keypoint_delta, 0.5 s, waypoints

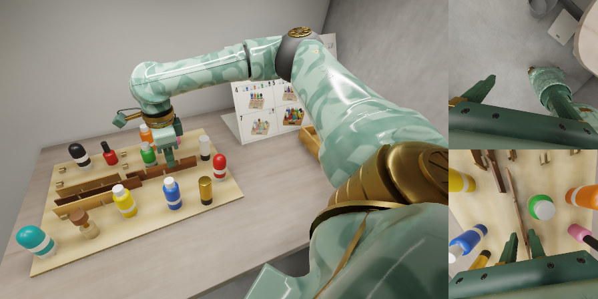R -145 393 399, 1 100 0, -37 1 93, 24. L -397 288 -173, -1 100 0, 75 1 66, 110. Base. Head -52 42. Camera 1284, 0 67 74, 100 0 0

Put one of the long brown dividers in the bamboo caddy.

R501517499498500502498500502 L500500500 B500500500
